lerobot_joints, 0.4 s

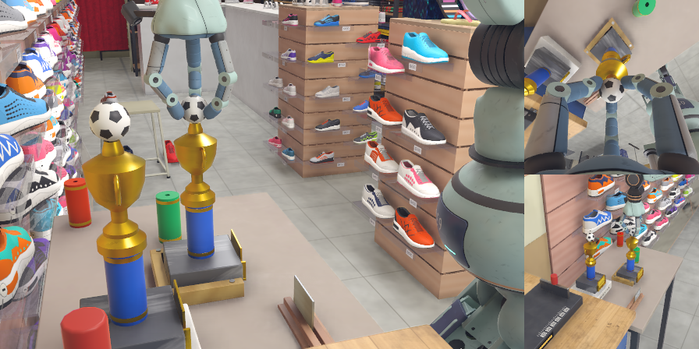R joints -22 18 89 -4 65 170, 464 188 253, 0 -1 -100, -82 -57 1, 29, tips 0 -22 146, 20 11 146, -20 12 146. Torso joints 257. Base. Camera 362 886 409, 2 -94 -34, -100 -2 0
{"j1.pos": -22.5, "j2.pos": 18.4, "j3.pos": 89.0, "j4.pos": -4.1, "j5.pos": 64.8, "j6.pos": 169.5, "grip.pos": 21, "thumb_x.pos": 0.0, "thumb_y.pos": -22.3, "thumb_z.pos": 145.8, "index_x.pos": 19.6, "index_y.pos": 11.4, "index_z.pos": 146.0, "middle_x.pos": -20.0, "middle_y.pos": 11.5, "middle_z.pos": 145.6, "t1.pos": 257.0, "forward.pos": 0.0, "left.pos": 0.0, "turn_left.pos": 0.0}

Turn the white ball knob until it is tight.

{"j1.pos": -22.6, "j2.pos": 18.4, "j3.pos": 88.7, "j4.pos": -4.0, "j5.pos": 65.4, "j6.pos": 149.0, "grip.pos": 26, "thumb_x.pos": 0.0, "thumb_y.pos": -27.2, "thumb_z.pos": 145.9, "index_x.pos": 24.3, "index_y.pos": 13.6, "index_z.pos": 146.1, "middle_x.pos": -23.9, "middle_y.pos": 14.2, "middle_z.pos": 145.6, "t1.pos": 257.1, "forward.pos": 0.0, "left.pos": 0.0, "turn_left.pos": 0.0}
